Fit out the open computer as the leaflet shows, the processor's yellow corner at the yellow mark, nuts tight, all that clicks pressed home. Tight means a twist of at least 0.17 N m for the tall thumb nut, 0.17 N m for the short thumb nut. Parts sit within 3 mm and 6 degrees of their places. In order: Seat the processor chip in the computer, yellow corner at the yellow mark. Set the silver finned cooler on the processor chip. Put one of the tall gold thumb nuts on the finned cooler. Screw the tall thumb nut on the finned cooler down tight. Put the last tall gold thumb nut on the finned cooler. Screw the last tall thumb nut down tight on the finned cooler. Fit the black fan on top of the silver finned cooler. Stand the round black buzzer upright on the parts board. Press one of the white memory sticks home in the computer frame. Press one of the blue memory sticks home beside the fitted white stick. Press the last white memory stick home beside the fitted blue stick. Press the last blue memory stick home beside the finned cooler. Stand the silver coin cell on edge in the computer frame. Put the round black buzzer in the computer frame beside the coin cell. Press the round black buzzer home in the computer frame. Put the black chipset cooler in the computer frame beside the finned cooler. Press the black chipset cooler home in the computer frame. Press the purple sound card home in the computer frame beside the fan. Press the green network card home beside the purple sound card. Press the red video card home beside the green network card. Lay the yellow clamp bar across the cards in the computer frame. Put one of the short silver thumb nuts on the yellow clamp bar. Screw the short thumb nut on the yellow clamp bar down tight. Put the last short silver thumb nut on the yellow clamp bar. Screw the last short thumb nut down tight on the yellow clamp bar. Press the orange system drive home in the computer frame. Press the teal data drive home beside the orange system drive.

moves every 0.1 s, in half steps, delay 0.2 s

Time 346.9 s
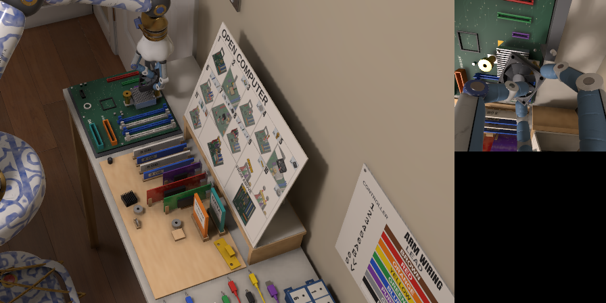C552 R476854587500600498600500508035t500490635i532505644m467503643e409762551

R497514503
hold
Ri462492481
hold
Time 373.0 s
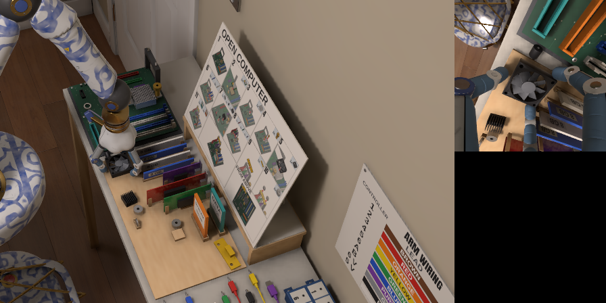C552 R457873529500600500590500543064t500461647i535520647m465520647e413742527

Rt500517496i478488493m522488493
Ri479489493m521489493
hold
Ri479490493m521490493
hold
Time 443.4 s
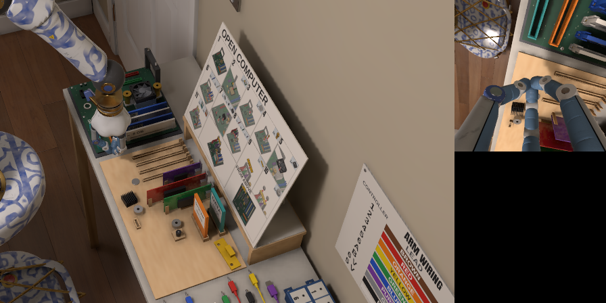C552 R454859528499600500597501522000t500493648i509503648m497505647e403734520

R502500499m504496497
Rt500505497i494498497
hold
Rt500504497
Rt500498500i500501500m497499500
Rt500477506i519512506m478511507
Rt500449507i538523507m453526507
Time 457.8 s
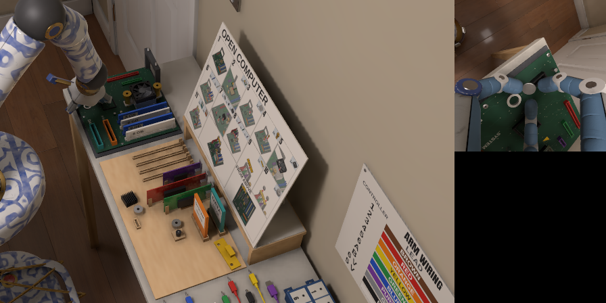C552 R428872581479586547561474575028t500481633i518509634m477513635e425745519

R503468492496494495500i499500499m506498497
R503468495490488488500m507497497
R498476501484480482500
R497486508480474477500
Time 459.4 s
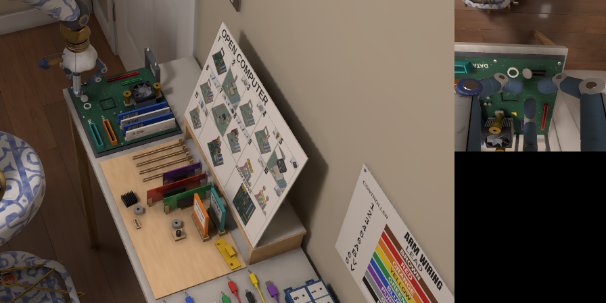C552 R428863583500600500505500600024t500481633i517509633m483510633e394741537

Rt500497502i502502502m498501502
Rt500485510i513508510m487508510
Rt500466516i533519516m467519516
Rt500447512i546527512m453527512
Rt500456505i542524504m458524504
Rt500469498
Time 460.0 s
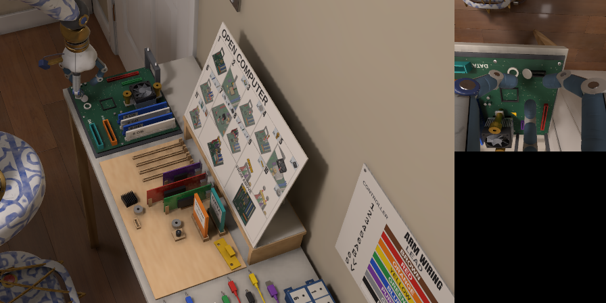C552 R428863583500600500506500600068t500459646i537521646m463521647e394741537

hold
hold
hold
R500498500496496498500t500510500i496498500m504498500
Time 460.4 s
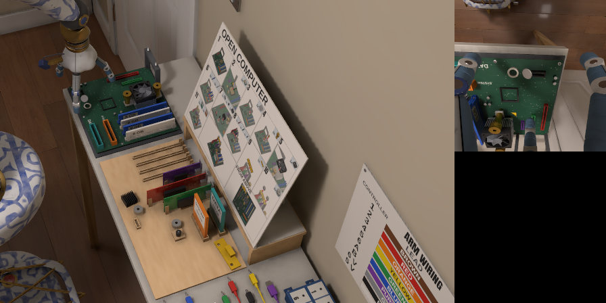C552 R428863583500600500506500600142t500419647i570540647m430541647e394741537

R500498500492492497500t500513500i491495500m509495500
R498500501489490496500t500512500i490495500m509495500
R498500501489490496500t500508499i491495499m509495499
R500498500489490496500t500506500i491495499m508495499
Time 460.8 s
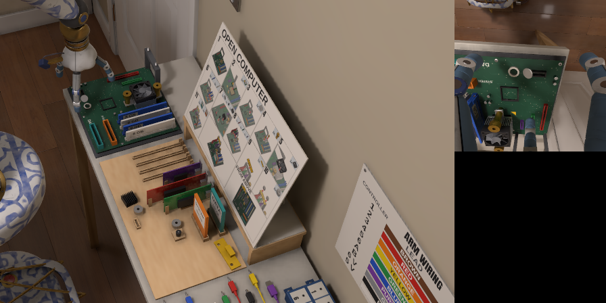C552 R428862583502600496502504600131t500429647i564537647m436537647e393742539

R500500500489490496500i491495500m509495500
R500500500490490495500t500505500i490494500m510494500
R500500500489490496500t500506500i489494500m510494500
R500498500489490496500t500507500i490494500m510494500
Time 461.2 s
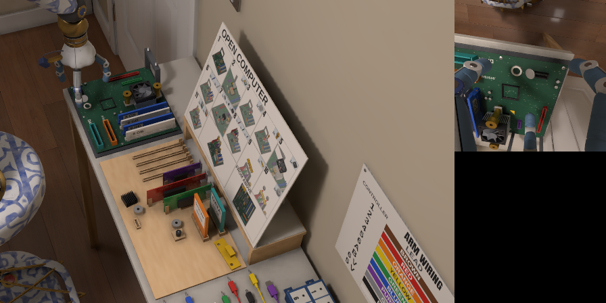C552 R428862583505599489495512599110t500436647i554531647m446531647e391744542

R500500500488490495500t500507500i490494500m510494500
R499500498489492496500t500508500i490494500m510494500
R498498501489490496500t500508500i490494500m510494500
R500500500487490498500t500508500i490494500m510494500e486512517
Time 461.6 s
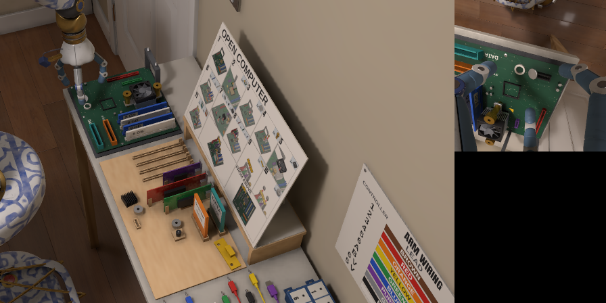C552 R428862582509598481488520597086t500444647i542524647m458524647e389746544

R500500500487490498500t500509500i489494500m511494500
R498500501487490498500t500512500i489494500m511494500
R500500500487490498500t500512500i489494500m511494500
R500500500490490498500t500512500i495497500m505497500
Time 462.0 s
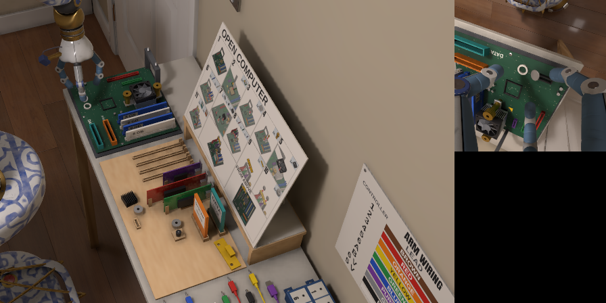C552 R428862582512596473482529594061t500454647i530517647m469518647e387748548

R500500500490492498500t500513500i495497500m505497500
R499500498487492498500t500513500m504498500
R500500500487490498500t500504499i493496498m508496498
R500498500489490499500t500514494i480488490m521488490
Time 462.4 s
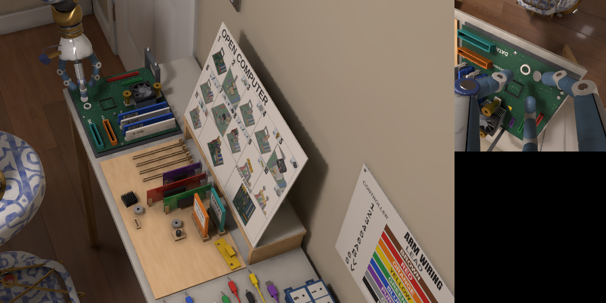C552 R428862582516593466476537590039t500470647i522513647m477513647e386751550

R499500498487490500500t500503499i497498499m503498499
R498500501486492499500t500512496i490494494m510494494
R498500501487492498500t500496503i511506505m489506505
R500502500487492498500
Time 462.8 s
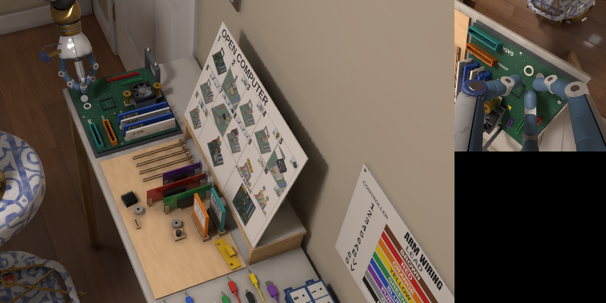C552 R428862582519589459470545584013t500480644i511506643m490506643e385754553

R502502499487494498500
R500504500487496498500
R500502500489498496500
R500504500489498496500
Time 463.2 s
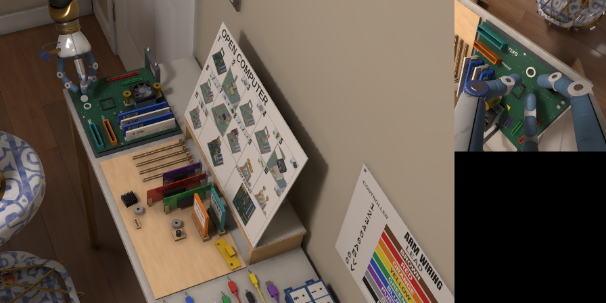C552 R428862582522585452467553578028t500477646i519511646m481511646e384758556

R500504500489498496500
R498506501490498495500
R498504501492500497500
R500504500490500495500
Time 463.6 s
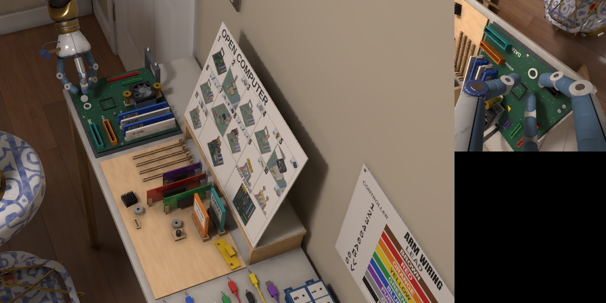C552 R428863582525580445467560573030t500477646i520511647m480511647e383762559

R500506500490500495500
R500506500490500495500
R500506500490500495500
R500504500492500497500
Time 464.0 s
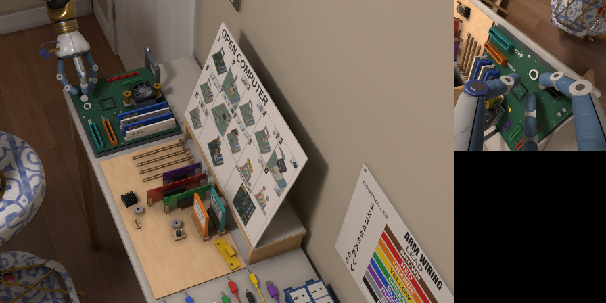C552 R428864582528575440469566568030t500477646i520511647m480511647e382766562

R500504500492500497500
R500502500
hold
hold
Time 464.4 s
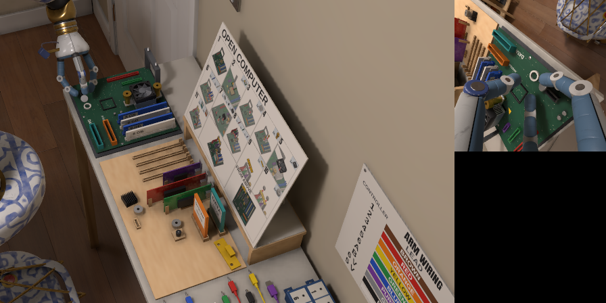C552 R428865582530570436471571564030t500477646i520511647m480511647e382770564

R500506500501500502500
R500512500503500503500
R502516499505500503500
R502516499505500503500
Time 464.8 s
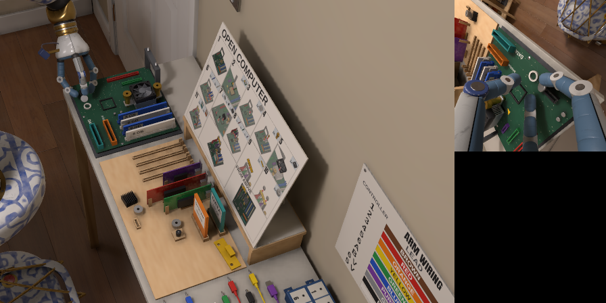C552 R428866582529571436471570565030t500477646i520511647m480511647e382770564

R499512498
R499510498
R500508500
R500506500
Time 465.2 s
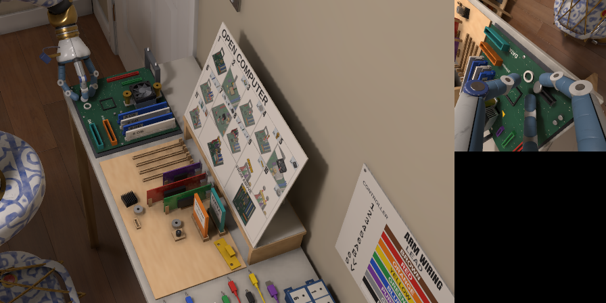C552 R428869582528573438470568566030t500477646i520511647m480511647e383771564

hold
hold
hold
R502500499
Rt500503500i497499500m503499500
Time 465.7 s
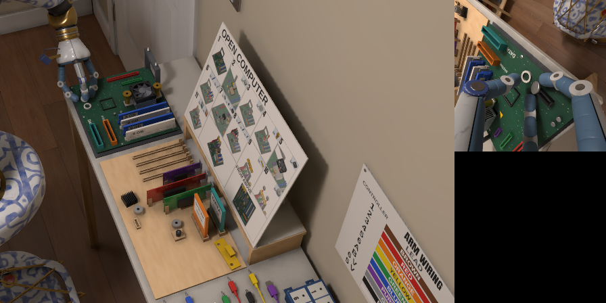C552 R428870582528573438470568566030t500477646i520511647m480511647e383771565

R502502499t500505500i496498500m504498500
Ri495498500
Rt500502499i496498498m504498498
Rt500505498i493496497m507496497
Rm507496497
Ri495497498
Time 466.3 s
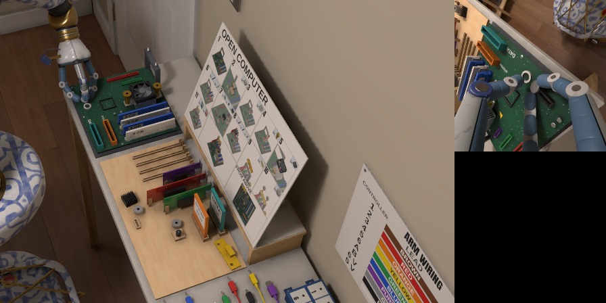C552 R428870582528573438470568566020t500482646i515509646m485509646e383771565

Rt500498502i503502502m497502502
Rt500497502
hold
Rm497502501
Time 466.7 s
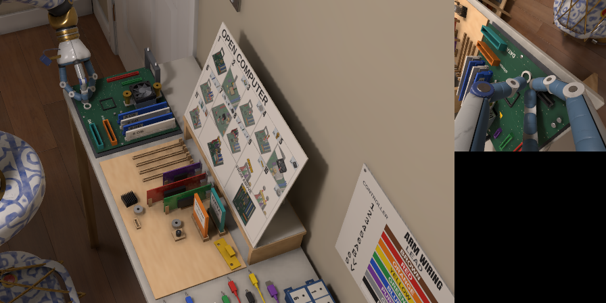C552 R428870582528573438470568566013t500484646i512507645m489507645e383771565

Rm498501501
hold
R500496500
R500488500
R502482499503498503500
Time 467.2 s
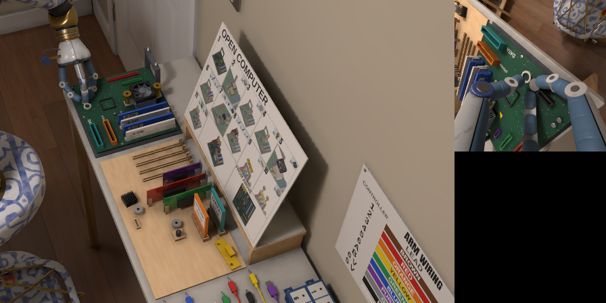C552 R428870582528573438470568566019t500483647i515509646m485509647e383771565

R503480497513496509500
R503480497524492519500
R505484496530490522500
R506488498532488522500
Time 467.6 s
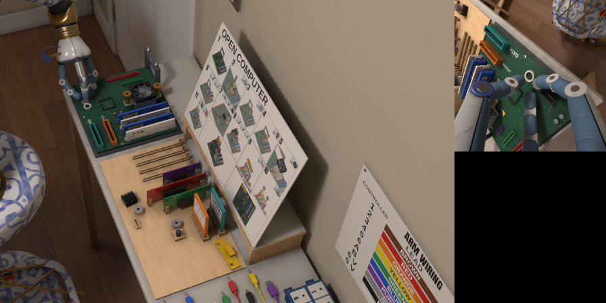C552 R429867581526578443465562570019t500483647i515509646m485509647e385763560

R506490498535488522500e525440447
R505490496535488522500
R506490495537486521500
R507492496535486520500
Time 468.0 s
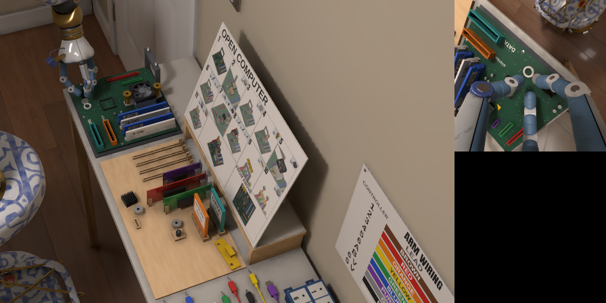C552 R429865581516593466450537578019t500483647i515509646m484509647e391750549

R505492496533488519500
R505492496530490516500
R505494496522492510500
R504496499512496505500
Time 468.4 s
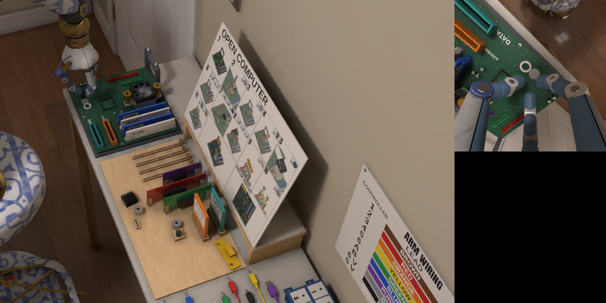C552 R430864581504599491439510578019t500483647i515509646m484509647e398742537

R501498502505498503500
R500500500
hold
hold
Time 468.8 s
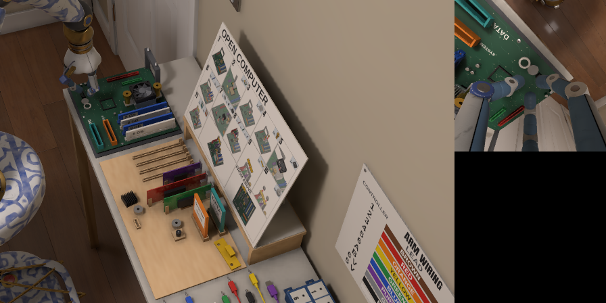C552 R430863582501600499436501577019t500483647i515509646m484509647e401741534

Ri501500500
Rt500491503i509505503m492504503
Rt500474506i521512505m479512505
Rt500451504i541524504m457525503
Rt500452500i539523501m453527498
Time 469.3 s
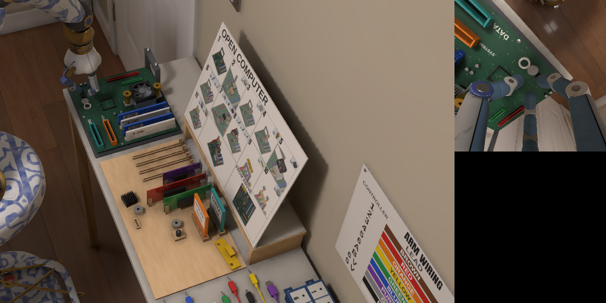C552 R430863581501600499436501577036t500474650i522513649m478513650e401741534

Rt500463495i536521496
Rt500480494i523513494m480512494
Rt500490497i513507496
Rt500497499
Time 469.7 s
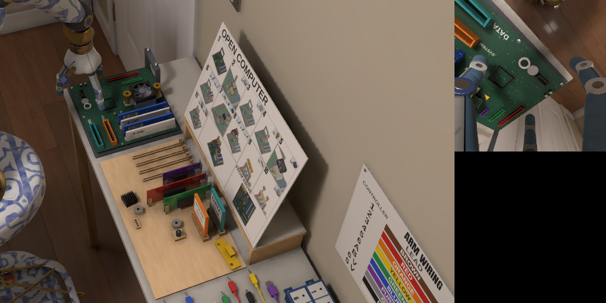C552 R430863581501600499436501577138t500423649i565538649m433539648e401741534

Rt500498499i502501499
Rt500498499
Rt500509499i495497500m505497500
R500502500t500513500i491495500m510494500
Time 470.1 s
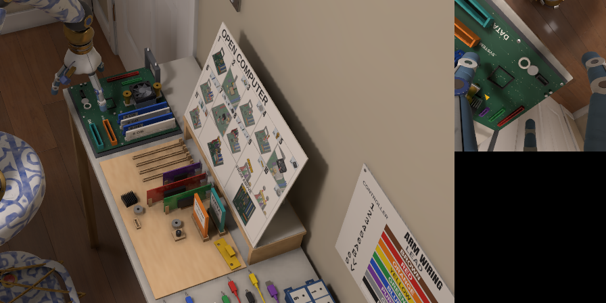C552 R430863581501600499436501577142t500419647i571541647m429541646e401741534

R500502500500498500500i490494500m510494500
R500502500500496500500t500508500i491495500m510494500
R500502500500496500500t500505500i491495500m510494500
R500504500500496500500t500505500i491495500m510494500
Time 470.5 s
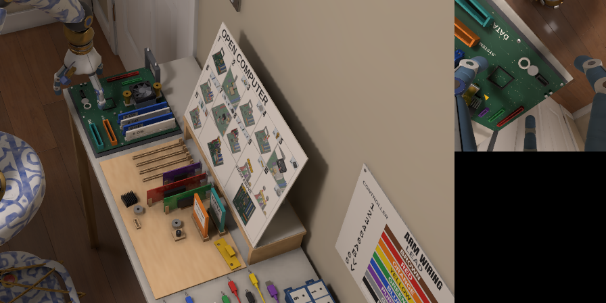C552 R430864581501600499435501576122t500432647i560535647m440534647e401741535

R502504499500496500500t500505500i491495500m510494500
R502502499500496500500t500506500i491495500m510494500
R500502500500496500500t500507500i491495500m510494500
R500502500500496500500t500507499i491495499m510494499
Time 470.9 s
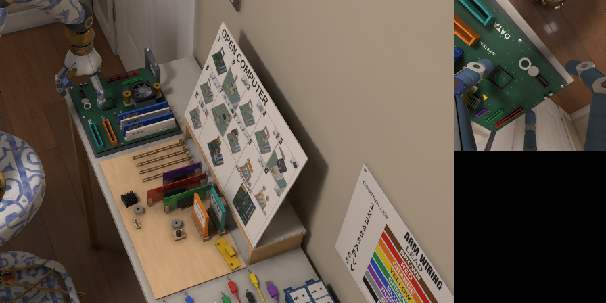C552 R431864581501600499433501574100t500439647i550529647m452528647e401741535

R500502500500496500500t500508500i490494499m510494495
R500502500500496500500t500508500i490494495m510494491
R500504500500496500500t500508500i490494491m511494487
R502504499500496500500t500509499i489494487m510495490
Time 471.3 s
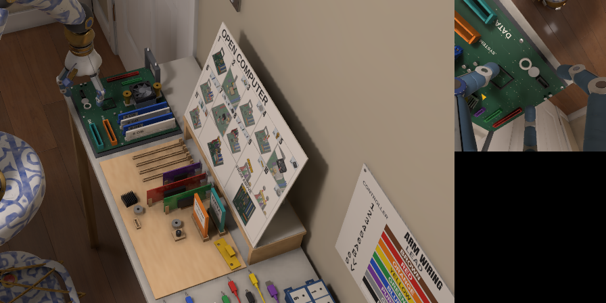C552 R431865581501600499431501572075t500448647i538522646m465520642e402742535

R502502499500496500500t500511493i491495490m504498494
R500502500500496500500t500512490i496498494m503498498
R500502500t500512487i497498498
R500502500500496500500t500511494i497498499m504497499
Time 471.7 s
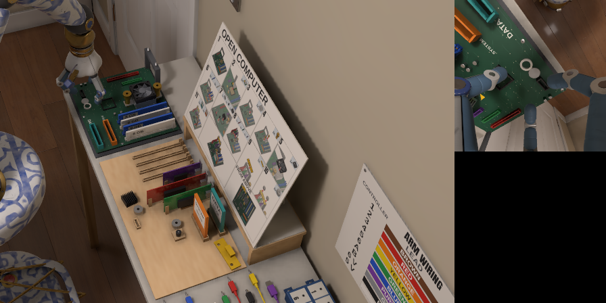C552 R431866581501600499428501570051t500461641i527516633m473516633e402742535

R500502500t500511498i487492493m513492493
R501504502500496500500t500497502i499500500m500501500
R503504500500496500500t500498498i502501501m497502501
R502502499500496500500t500498498i504502503m495503503
